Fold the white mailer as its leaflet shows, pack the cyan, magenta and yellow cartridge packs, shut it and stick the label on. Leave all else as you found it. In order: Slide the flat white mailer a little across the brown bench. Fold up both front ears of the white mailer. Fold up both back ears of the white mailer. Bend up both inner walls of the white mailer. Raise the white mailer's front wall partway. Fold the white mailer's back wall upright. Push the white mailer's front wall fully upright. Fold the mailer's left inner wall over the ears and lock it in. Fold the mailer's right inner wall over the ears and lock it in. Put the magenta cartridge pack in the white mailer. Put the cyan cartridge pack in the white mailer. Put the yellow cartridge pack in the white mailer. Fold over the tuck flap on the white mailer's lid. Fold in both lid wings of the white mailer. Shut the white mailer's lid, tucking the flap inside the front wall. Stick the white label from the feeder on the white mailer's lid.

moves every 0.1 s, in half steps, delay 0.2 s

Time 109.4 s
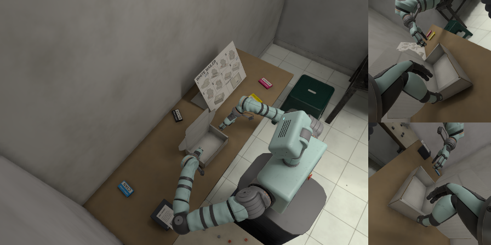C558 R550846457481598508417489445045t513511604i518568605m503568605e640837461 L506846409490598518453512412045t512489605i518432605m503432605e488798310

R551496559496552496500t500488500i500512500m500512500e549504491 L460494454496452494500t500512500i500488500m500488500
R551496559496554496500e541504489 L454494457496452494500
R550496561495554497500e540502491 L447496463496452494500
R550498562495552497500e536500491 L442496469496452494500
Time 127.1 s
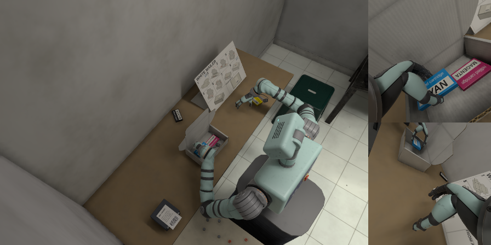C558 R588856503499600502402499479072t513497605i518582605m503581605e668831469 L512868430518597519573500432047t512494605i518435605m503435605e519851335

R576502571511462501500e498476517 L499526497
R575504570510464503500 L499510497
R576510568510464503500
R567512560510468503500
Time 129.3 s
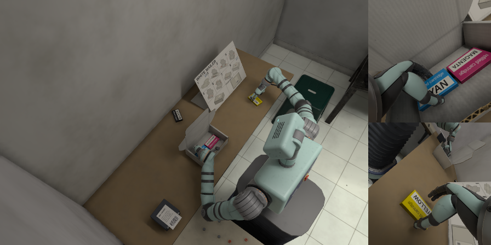C558 R610873527492599511419500441063t513501605i518577605m503577605e661829473 L512873430518596519573500432050t514496605i518434606m503434605e520852333

R500504496t500505500i500496500m500498500 L508402488t500509500i500487500m500488500
Rt500498500i500502500m500501500 L507436490i500486500m500487500
R501496498 Lt499504500
Lt499499500i500496499
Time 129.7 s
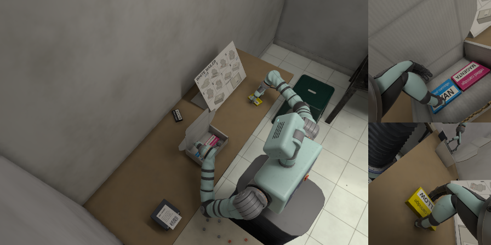C558 R610876527492599511419500441057t513504605i518574605m503575605e660831473 L513855428518596520573501432065t513503605i518425606m503426605e519850339

hold
L501496498
hold
hold
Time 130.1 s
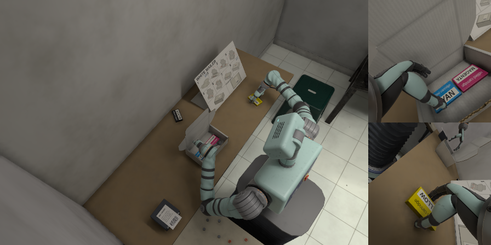C558 R610876527492599511419500441061t513502605i518576605m503576605e660830473 L513855428518596519573500432072t513503605i518418605m503419605e519850339

R500494496
hold
hold
hold
Rt500503500i500495500m500495500 L489482463505514509500
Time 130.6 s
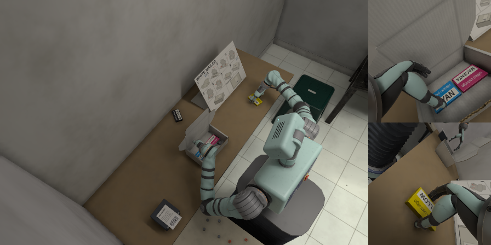C558 R610876527492599511419500441061t513502605i518576605m503576605e661830472 L514855428518596519573500432072t513503605i518418605m503419605e519850339

L480464428511530519500
Rm500495500 L477460415514536522500
Rt500503500i500495500m500495500 L477460415514536522500
Ri500495500m500495500 L477460415512536521500
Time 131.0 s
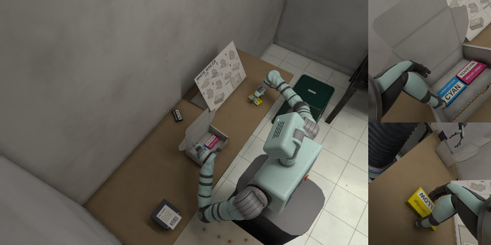C558 R610876527492599511419500441054t513504605i518572605m503572605e661830472 L510849417510597523560513421072t513503605i518418605m503419605e514848324

Rt500503500i500495500m500495500 L480464423511534519500
Rt500498500i500495500m500495500 L487476454507522512500
Rt500502500i500498500m500499500 L495490484
Rt500509500i500496500m500499500 L499498497
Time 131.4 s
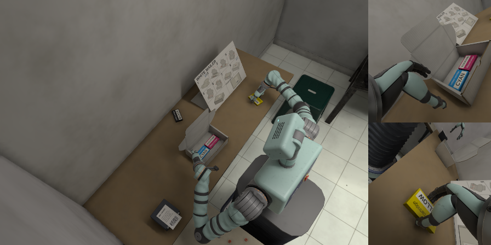C558 R610876526492599511419500441049t513505605i518567605m503567605e660830473 L506842402503596529537526411072t513503605i518418605m503419605e510841303

Rt501516499i500494499m500498499
hold
Rt501515499i500491499m500494499
Rt500514499 L500498496
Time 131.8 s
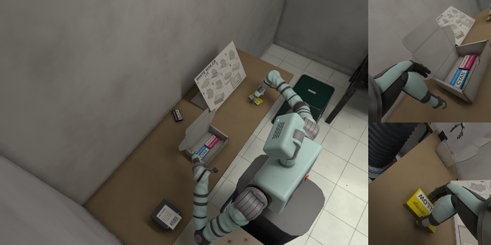C558 R610876527492599511419500441047t513507605i518567605m503567605e660830473 L506842402503596529537526411072t513503605i518418605m503419605e510841303

hold
hold
hold
R501490498 L499492497e485476490
R501476498502500501500e507470504 L501478498e464432478
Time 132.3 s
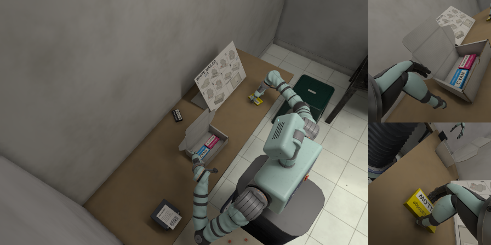C558 R610876527492599511419500441046t513507605i518566605m503567605e660830473 L506842402503596529537526411072t513503605i518418605m503419605e510841303

R499462497e511446505 L502462496e459404475
R500460496e506442505 L501460494e468402480
R502470496e500454504 L500472496e474418485
R501486498e498476504 Le479444492
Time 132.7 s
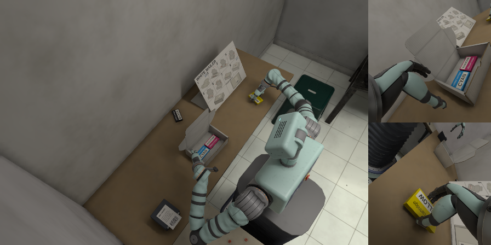C558 R609870527492599512419500441046t513507605i518566606m503567605e663821473 L506836402503596529537526411072t513503605i518418605m503419605e503823298

hold
hold
R500496500500500500500
hold
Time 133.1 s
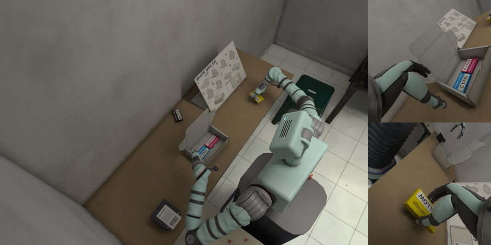C558 R610869527492599511419500441046t513507605i518566606m503567605e663818474 L505835402503596529537526411072t513503605i518418605m503419605e500816297

R499490493
R479470474500498500500
R457448452500496500500
R440448437500496500500
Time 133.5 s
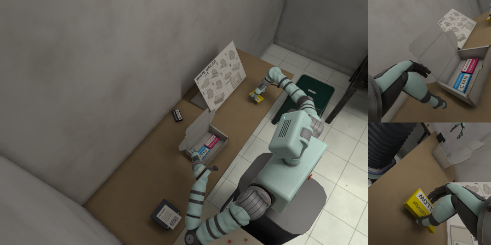C558 R609867526492599511419500441046t513507605i518566606m503567605e664818473 L506834402503596529537526411072t513503605i518418605m503419605e500816297

R431460428500496500500
R428470424497494501500
R429476423497494501500
R429480423499494502500
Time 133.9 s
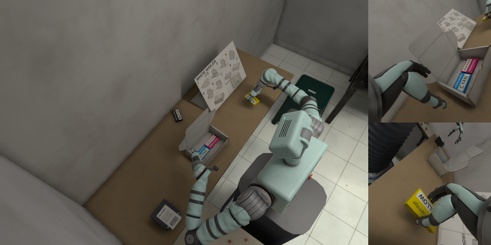C558 R595858512492599512421501439046t513507605i518566606m503567605e666818472 L505834401503596529537526411072t513503605i518418605m503419605e500816297

R427482422499496502500
R424484423499496502500e462520501
R426486424499494502500e454522502
R427486422499494502500e450518502
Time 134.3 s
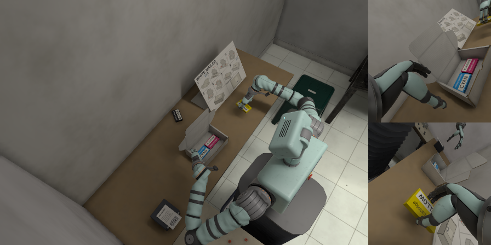C558 R580855495492599511423501436046t513507605i518566606m503567605e661821473 L505834402503596529537526411072t513503605i518418605m503419605e500816297

R427488422500496500500e445516502
R426490424500496500500e440516499
R428490424499494502500e436516498
R429490423499494502500e432514493
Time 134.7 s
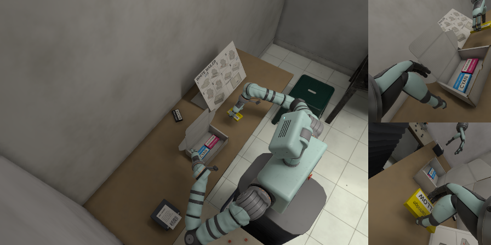C558 R563853478492599511426501433046t513507605i518566606m503567605e649824473 L505834401503596529537526411072t513503605i518418605m503419605e500816297

R429492423497496501500e428514491
R430492425499496502500e426512488
R430494425500494500500e423510484
R428492424500494500500e421506479
